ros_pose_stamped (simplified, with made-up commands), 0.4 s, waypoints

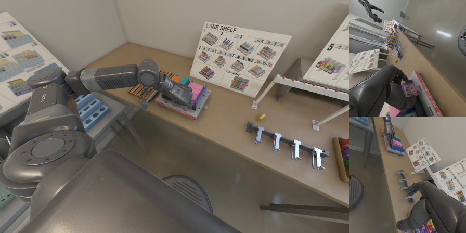R 294 -402 209, 0 1 -100, 71 70 1, 79, tips 15 0 124, 24 94 126, 6 94 125, -10 40 66, -21 39 60. L 412 181 87, 47 0 -88, 1 100 0, 22, tips 16 -21 124, 16 -71 126, 7 -45 62, -10 -43 56, -22 -42 51. Base. Head 29 52. Camera 83 36 500, 49 30 -82, 49 -87 -3
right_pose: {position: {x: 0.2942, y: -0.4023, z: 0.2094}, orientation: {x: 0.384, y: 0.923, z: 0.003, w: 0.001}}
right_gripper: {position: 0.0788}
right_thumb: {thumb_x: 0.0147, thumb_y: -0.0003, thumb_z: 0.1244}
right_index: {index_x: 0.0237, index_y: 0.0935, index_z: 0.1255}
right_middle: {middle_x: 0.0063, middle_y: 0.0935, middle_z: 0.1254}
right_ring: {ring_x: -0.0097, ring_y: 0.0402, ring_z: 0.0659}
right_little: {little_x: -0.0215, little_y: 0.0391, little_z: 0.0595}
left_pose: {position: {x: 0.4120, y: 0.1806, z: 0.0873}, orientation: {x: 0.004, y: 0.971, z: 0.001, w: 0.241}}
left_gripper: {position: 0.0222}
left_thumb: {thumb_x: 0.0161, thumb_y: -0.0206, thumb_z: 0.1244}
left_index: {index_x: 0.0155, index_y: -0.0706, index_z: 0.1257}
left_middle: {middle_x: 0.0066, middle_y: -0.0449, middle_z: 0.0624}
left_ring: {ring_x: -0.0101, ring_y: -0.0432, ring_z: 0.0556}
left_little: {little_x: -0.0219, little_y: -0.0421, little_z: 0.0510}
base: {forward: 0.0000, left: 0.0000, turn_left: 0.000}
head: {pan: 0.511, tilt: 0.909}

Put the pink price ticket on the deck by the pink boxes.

right_pose: {position: {x: 0.2944, y: -0.4020, z: 0.2094}, orientation: {x: 0.384, y: 0.923, z: 0.001, w: 0.000}}
right_gripper: {position: 0.0792}
right_thumb: {thumb_x: 0.0147, thumb_y: -0.0001, thumb_z: 0.1244}
right_index: {index_x: 0.0236, index_y: 0.0934, index_z: 0.1255}
right_middle: {middle_x: 0.0063, middle_y: 0.0937, middle_z: 0.1254}
right_ring: {ring_x: -0.0097, ring_y: 0.0402, ring_z: 0.0658}
right_little: {little_x: -0.0210, little_y: 0.0391, little_z: 0.0590}
left_pose: {position: {x: 0.4102, y: 0.1815, z: 0.0744}, orientation: {x: 0.003, y: 0.972, z: -0.003, w: 0.233}}
left_gripper: {position: 0.0070}
left_thumb: {thumb_x: 0.0165, thumb_y: -0.0326, thumb_z: 0.1214}
left_index: {index_x: 0.0168, index_y: -0.0589, index_z: 0.1234}
left_middle: {middle_x: 0.0067, middle_y: -0.0449, middle_z: 0.0624}
left_ring: {ring_x: -0.0102, ring_y: -0.0435, ring_z: 0.0553}
left_little: {little_x: -0.0213, little_y: -0.0414, little_z: 0.0512}
base: {forward: 0.0002, left: 0.0000, turn_left: 0.000}
